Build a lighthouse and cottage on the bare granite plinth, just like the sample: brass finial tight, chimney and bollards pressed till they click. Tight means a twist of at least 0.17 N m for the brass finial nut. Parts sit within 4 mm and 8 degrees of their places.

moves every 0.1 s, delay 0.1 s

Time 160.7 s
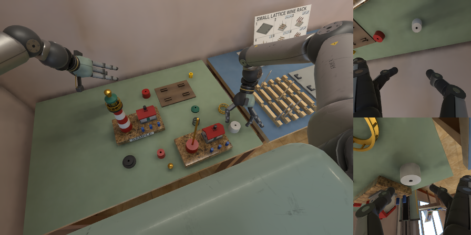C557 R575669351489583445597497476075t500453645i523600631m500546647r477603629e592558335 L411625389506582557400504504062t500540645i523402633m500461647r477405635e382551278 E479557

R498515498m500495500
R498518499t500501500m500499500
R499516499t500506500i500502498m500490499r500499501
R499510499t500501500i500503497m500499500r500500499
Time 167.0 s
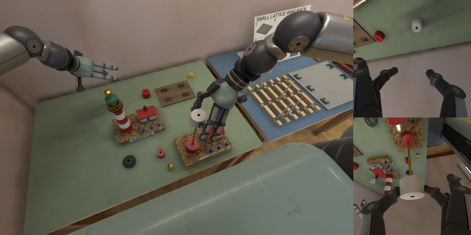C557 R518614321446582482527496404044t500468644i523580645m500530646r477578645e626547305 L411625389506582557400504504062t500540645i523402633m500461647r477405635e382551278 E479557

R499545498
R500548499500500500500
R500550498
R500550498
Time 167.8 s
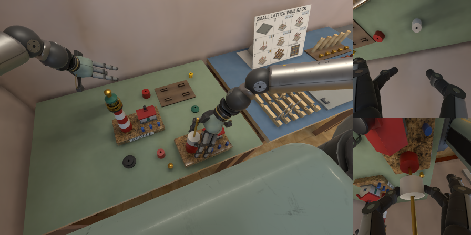C557 R518652321446582481527496404044t500468645i523580645m500530646r477578645e619555313 L411625389506582557400504504062t500540645i523402633m500461647r477405635e382551278 E479557

R499516498
R500510498
hold
R500501499
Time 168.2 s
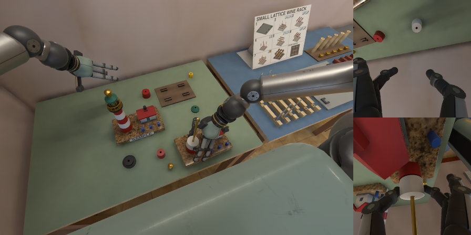C557 R518662321446582482527496404044t500468645i523580645m500530646r477578645e617559316 L411625389506582557400504504062t500540645i523402633m500461647r477405635e382551278 E479557

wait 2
Rt500512498i500499500m500481495
Rt500504499m500493499
Rt500499500i500501500m500501500
Ri500501500
Rt500499500
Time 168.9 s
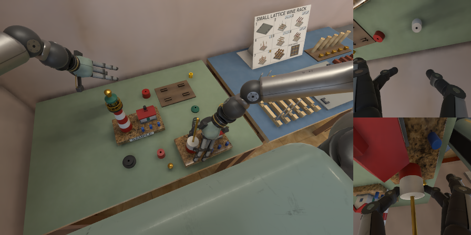C557 R518662321446582482527496404048t500466645i523580645m500532646r477578645e617559316 L411625389506582557400504504062t500540645i523402633m500461647r477405635e382551278 E479557

R500498499m500501500
R503494500t500497500m500502500
R506489501t500493500i500507496m500507500r500508496
R509484502t500490500i500513493m500510500r500514492
R512480504t500491500i500517489m500510500r500514492
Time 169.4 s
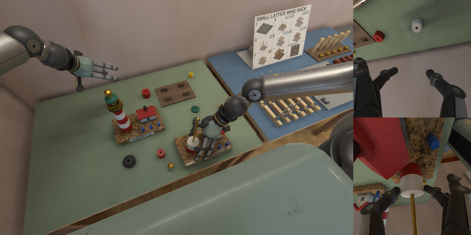C557 R520659322446583482526496404055t500463645i523582643m500535646r477581644e620557313 L411625389506582557400504504062t500540645i523402633m500461647r477405635e382551278 E479557

R513478514500502500500i500515489m500506500r500513491
R514478527500505500500i500509493r500511492
R510484544500508500500i500507494r500509493
R505491556500510500500r500507495
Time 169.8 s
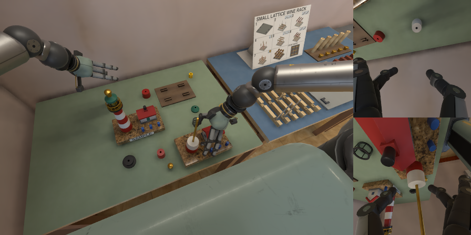C557 R526650331445582485521496402069t500456645i523599632m500543646r477597633e623554309 L411625389506582557400504504062t500540645i523402633m500461647r477405635e382551279 E479557

R500497561500512500500r500504497e484496522
R495502561500514499500
R489505560500517500500i500501499
R483507557500520500500
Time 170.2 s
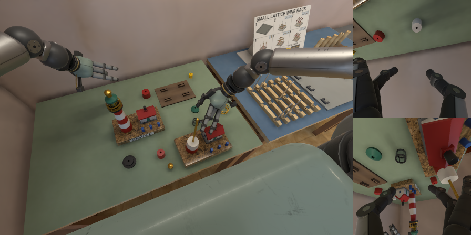C557 R526650355444583493506496400070t500455645i523602630m500543646r477602630e618554315 L411625389506582557400504504062t500540645i523402633m500461647r477405635e382551278 E479557

R477507555501523500500
R470509553501526499500e468509525
R464511548501528499500e462511527
R458511545501529500500e457514527
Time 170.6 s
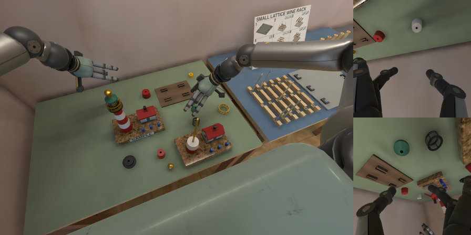C557 R515654383446583514468495405070t500455645i523602629m500543646r477602630e602558328 L411625389505582557400504504062t500540645i523402633m500461647r477405635e382551278 E479557

R454512541501529500500e451517526
R451513536501527500500e445519524
R448513526502520500500e442518520
R446513516501512499500
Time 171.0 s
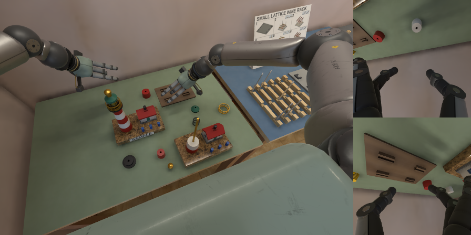C557 R496660401455583534434495425070t500455645i523603629m500543646r477602629e581564338 L411625389506582557400504504062t500540645i523402633m500461647r477405635e382551278 E479557

R442513508
R440514502
R443512499501500500500
R450510498501499500500
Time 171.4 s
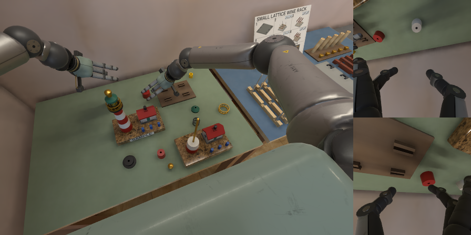C557 R475665405459583537429496429070t500455645i523603629m500543646r477602629e562570341 L411625389506582557400504504062t500540645i523402633m500461647r477405635e382551278 E479557

R466507498
R481504498
R491501499
R497500499
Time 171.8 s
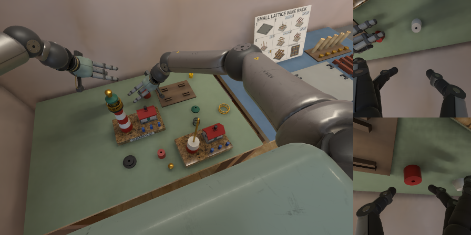C557 R458669405458583537430497429070t500455645i523603629m500543646r477602629e545574340 L412625388506582557400504504062t500540645i523402633m500461647r477405635e383551278 E479557

hold
R500499499
hold
hold
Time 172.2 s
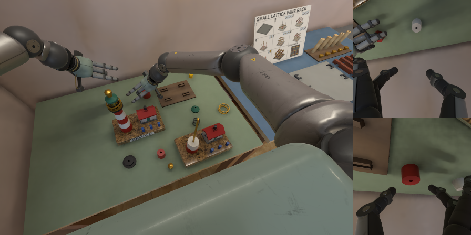C557 R457669405458583538430497429070t500455645i523603629m500543646r477602629e545575340 L412625389506582557400504504062t500540645i523402633m500461647r477405635e382551278 E479557

hold
hold
R502499499
R503499499
hold
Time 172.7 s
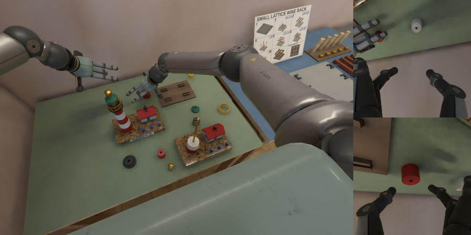C557 R458669405458583538430497429070t500455645i523603629m500543646r477602629e545574340 L412625389506582557400504504062t500540645i523402633m500461647r477405635e383551278 E479557

hold
hold
R500503499t500504500m500496500
R500509499t500503500
R501516499t500510500i500497503m500485499r500497503
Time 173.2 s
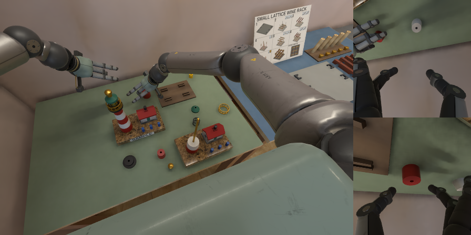C557 R458670405458583538430497429068t500456645i523603629m500542646r477602629e544576340 L412625389506582557400504504062t500540645i523402633m500461647r477405635e382551278 E479557

R502519499t500502500i500501500m500498500r500501500
R501516498t500505500i500500501m500494500
R501510498t500499500i500501499m500504500
R501504499m500503500
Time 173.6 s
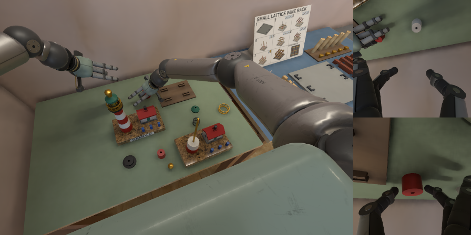C557 R458678405458583538430497429056t500461645i523602630m500535646r477602630e542580338 L412625388506582557400504504062t500540645i523402633m500461647r477405635e383551278 E479557

Rt500499500
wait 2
Rt500502500m500498500
Rt500505500m500495500
hold
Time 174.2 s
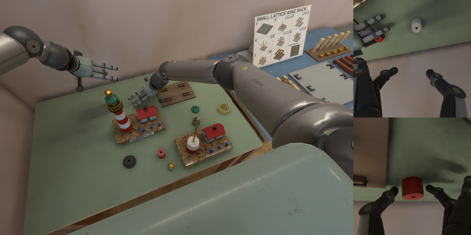C557 R458678405458583538430497429058t500461645i523603629m500537646r477602630e541580338 L412625389506582557400504504062t500540645i523402633m500461647r477405635e383551278 E479557

Rt500505500m500495500
Rt500505500m500495500
Rt500505500m500495500
Rt500505500m500495500
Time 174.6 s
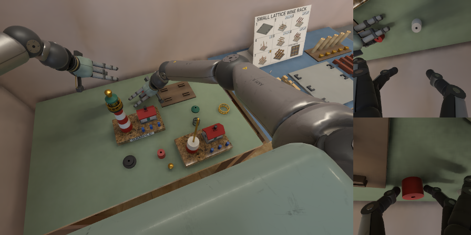C557 R458678405458583538430497429049t500466645i523603629m500532646r477602630e541580338 L412625389506582557400504504062t500540645i523402633m500461647r477405635e383551278 E479557

Rt500505500m500495500
Rt500501500m500499500
R501498499t500506499i500498502m500490498r500499500
R500492499t500512497i500494505m500481495r500497503e497494501
R501484498t500517495m500475491r500494505
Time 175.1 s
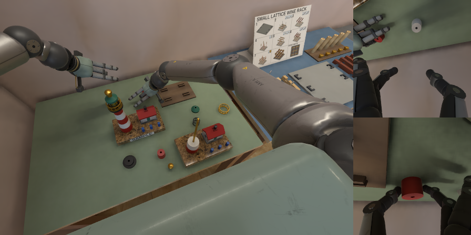C557 R458678405458583538430497429042t500469645i523602629m500528647r477600631e541579338 L412625389506582557400504504062t500540645i523402633m500461647r477405635e383551278 E479557

R503472497500498500500i500494505m500477492r500493505
R507463494500494500500t500518495i500494505m500476492r500493505
R514452489500485501500i500494505r500493505
R523447482500477500500i500493505r500493504
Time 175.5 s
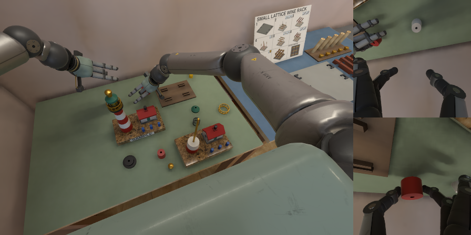C557 R460665403456583535435497424040t500470645i523595635m500527646r477592637e552569342 L412625388506582557400504504062t500540645i523402633m500461647r477405635e383551278 E479557

R531448477500469500500r500493504e544462505
R534452473499464500500e539461500
R536455470499462500500i500497502r500494503
R535457468499463500500i500496502r500494503
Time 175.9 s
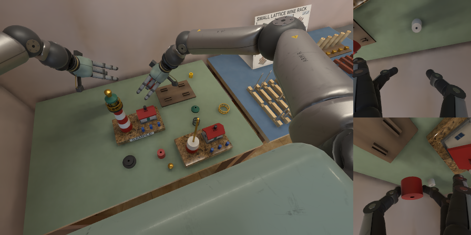C557 R470647395446583516469497405039t500470645i523589640m500527646r477585641e567557343 L411625388506582557400504504062t500540645i523402633m500461647r477405635e382551278 E479557

R535460464499464500500
R534460462499465500500r500496502
R533462459499468500500i500496502r500497501
R531463456499471500500e511469492
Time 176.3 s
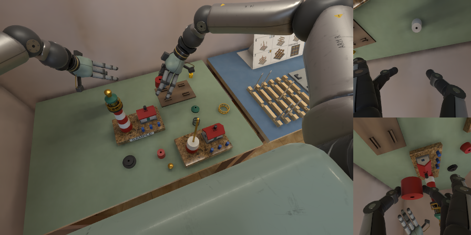C557 R487627378446583483526497404039t500470645i523585642m500527646r477579644e581540339 L411625389506582557400504504062t500540645i523402633m500461647r477405635e382551278 E479557

R530465453499473499500i500495502e514468490
R530466452499476499500
R530469450499479500500
R529471449499482500500i500497501
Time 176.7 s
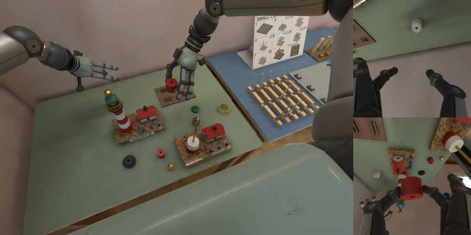C557 R500613357456583465559497420039t500470645i523580644m500527646r477578645e590528333 L411625389506582557400504504062t500540645i523402633m500461647r477405635e382551278 E479557

R530477447499488499500
R529481446499493499500e534495478
R527486448e536500476
R524489453
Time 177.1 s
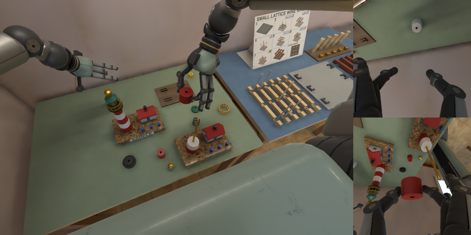C557 R512603335462583458571497429039t500470645i523578645m500527646r477578645e606527322 L411625389506582557400504504062t500540645i523402633m500461647r477405635e382551278 E479557

R518492466
R511494479
R504497490
R500499496
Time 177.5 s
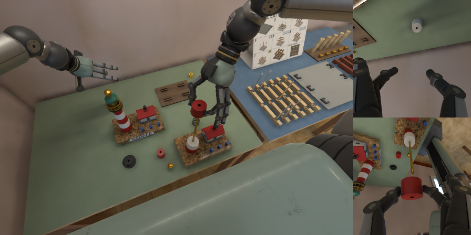C557 R518601323462582458571496430039t500470645i523578645m500527646r477578645e613529317 L411625389506582557400504504062t500540645i523402633m500461647r477405635e382551279 E479557

hold
hold
hold
hold
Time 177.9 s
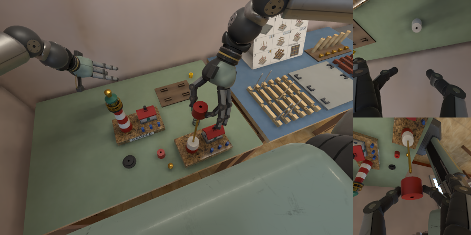C557 R518601322463582457571496430039t500470645i523578645m500527646r477578645e613529317 L411625389506582557400504504062t500540645i523402633m500461647r477405635e382551278 E479557

hold
R498500499
hold
R499499498
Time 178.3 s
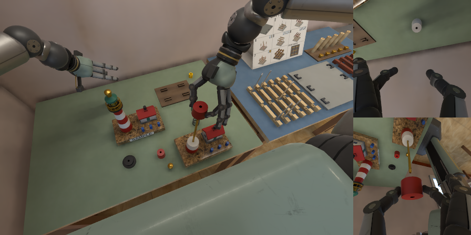C557 R518601322463582457571496430039t500470645i523578645m500527646r477578645e613529317 L411625389506582557400504504062t500540645i523402633m500461647r477405635e382551278 E479557

hold
hold
hold
hold
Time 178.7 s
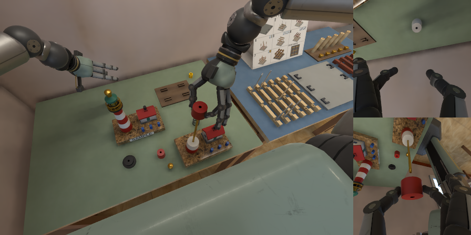C557 R518601322463582457571496430039t500470645i523578645m500527646r477578645e613529317 L411625389506582557400504504062t500540645i523402633m500461647r477405635e382551278 E479557

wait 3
R500504499501500500500
R500509499
R500514498
R500516498501500500500
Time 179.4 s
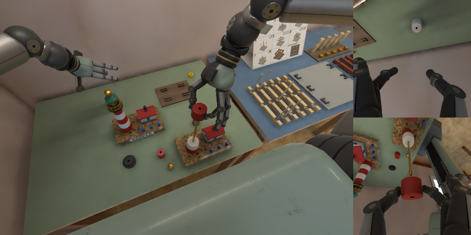C557 R518604322463582458571496430039t500470645i523578645m500527646r477578645e613531317 L411625389506582557400504504062t500540645i523402633m500461647r477405635e382551278 E479557

R500514498
R500509499
R500504499
hold
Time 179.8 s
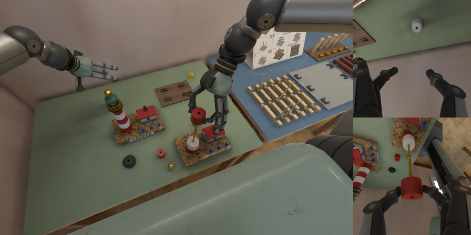C557 R518609322463583458571497430039t500470645i523578645m500527646r477578645e613532318 L411625389506582557400504504062t500540645i523402633m500461647r477405635e382551278 E479557

hold
hold
R500506498
R500515498
R500528499
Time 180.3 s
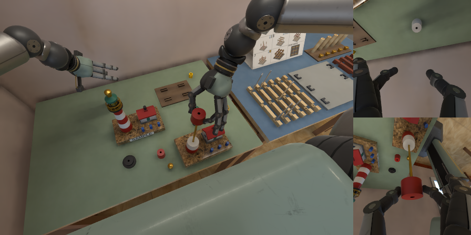C557 R518611322463583458571497430039t500470645i523578645m500527646r477578645e612533319 L411625389506582557400504504062t500540645i523402633m500461647r477405635e382551278 E479557

R499539499
R500547499
R500551499
R500552499e490527512
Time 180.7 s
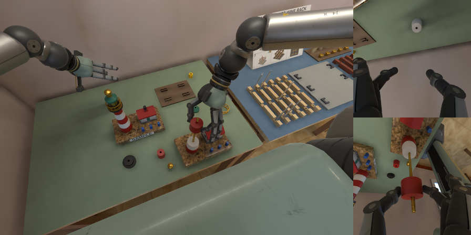C557 R518629322463583458571496430039t500470645i523578645m500527646r477578645e609540323 L411625389506582557400504504062t500540645i523402633m500461647r477405635e382551278 E479557

R500549499e490527511
R500540498
R500529498
R500518499
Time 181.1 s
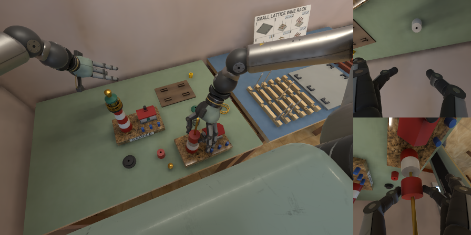C557 R518649322463583458571497430039t500470645i523577645m500527646r477578645e605549327 L411625389506582557400504504062t500540645i523402633m500461647r477405635e382551278 E479557

R500510499
R500504498
hold
hold
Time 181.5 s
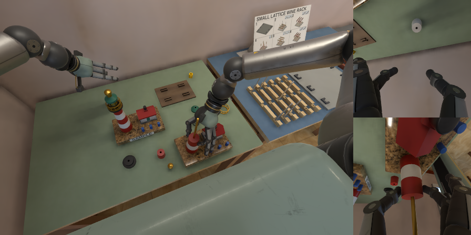C557 R519653322463583458571497430039t500470645i523577645m500527646r477578645e604551328 L411625389506582557400504504062t500540645i523402633m500461647r477405635e382551278 E479557

Rt500516496m500478493
Rt500508500i500504498m500485497r500504498
Rt500489505i500513494m500507504r500511494
Rt500467504i500516491m500532504r500518490
Rt500457499i500518489m500543500r500517489
Rt500463496i500513491m500536497r500513491
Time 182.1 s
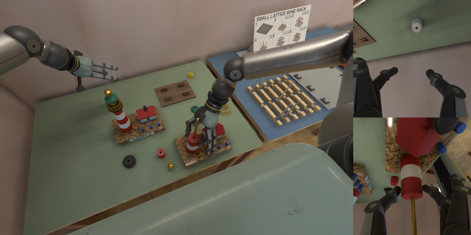C557 R519653322463583459571497430055t500462649i523588640m500535650r477587640e604551327 L411625389506582557400504504062t500540645i523402633m500461647r477405635e382551278 E479557

Rt500479495i500510492m500523495r500510492
Rt500490497m500510497r500506495
Rt500495499i500503497r500504497
Rt500496499i500504496
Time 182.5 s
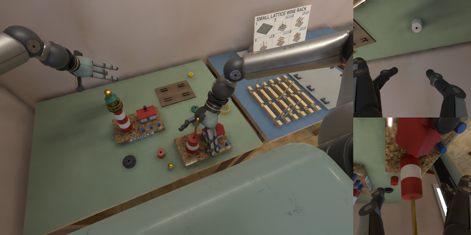C557 R519653322463583459571497430126t500427646i523600632m500573647r477602630e604551327 L411625389506582557400504504062t500540645i523402633m500461647r477405635e382551278 E479557

R500499500t500500499i500503497m500498500 L500500498
R502494502t500505499m500494500 L499506499
R504489504t500509499m500491500 L499515499
R506484506t500510500m500490500 L499529499
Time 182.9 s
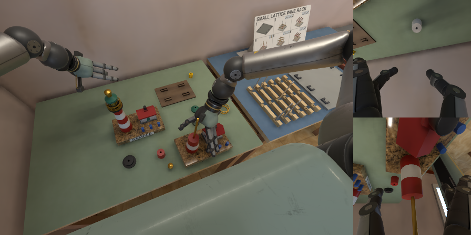C557 R519652323463583459571497430123t500428645i523599632m500569647r477603629e605550327 L411627389506582557400504504062t500540645i523402633m500461647r477405635e383553278 E479557

R509482509501500499500t500510500m500490500 L499542499
R513480519505500495500t500509500m500489500 L498554499
R516481529511500490500t500507500m500489500 L498558501
R520486540518499484500t500506500m500489500 L498556500
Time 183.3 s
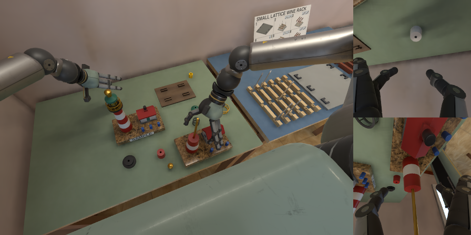C557 R524644330467587463571497429100t500439645i523599633m500557647r477603629e607545325 L411647389506582557400504504062t500540645i523402633m500461647r477405635e386565280 E479557

R523491548523498480500t500506499m500489499e478476513 L498549499e516527506
R523494547522499480500t500507500m500488495 L499533499501500499500e513518505
R522495541518501484500t500508500m500488491 L500519499
R517497529512502489500t500508500m500489487 L499508498
